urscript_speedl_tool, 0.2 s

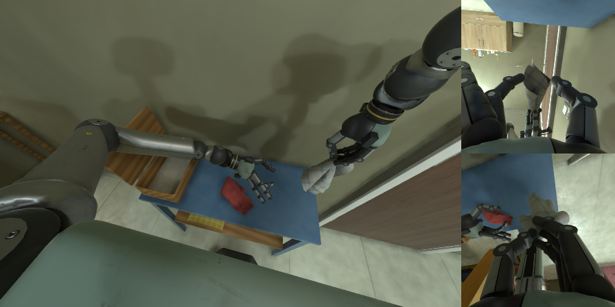R 319 362 277, -3 100 1, 92 3 -40, 0, tips 0 -10 145, 23 0 146, 0 6 148, -23 -2 146. L 163 545 312, 92 32 -22, 23 0 97, 44, tips 0 31 145, 23 -103 129, 0 -30 147, -23 -101 131. Base. Camera 728, 0 79 62, 100 0 0

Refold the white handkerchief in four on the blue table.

speedl(in_tool([-0.005, -0.004, -0.001, -0.07, 0.02, -0.26]), a=5) # right
rq_move(255) # right
set_thumb([0.000, 0.000, 0.000]) # right
set_index([0.000, 0.000, 0.000]) # right
set_middle([0.000, 0.000, 0.000]) # right
set_ring([0.000, 0.000, 0.000]) # right
speedl(in_tool([0.025, 0.001, 0.011, 0.02, -0.03, -0.04]), a=5) # left
rq_move(166) # left
set_thumb([0.000, 0.000, 0.000]) # left
set_index([0.000, 0.000, 0.000]) # left
set_middle([0.000, 0.000, 0.000]) # left
set_ring([0.000, 0.000, 0.000]) # left
set_base([0.000, 0.000, 0.00])
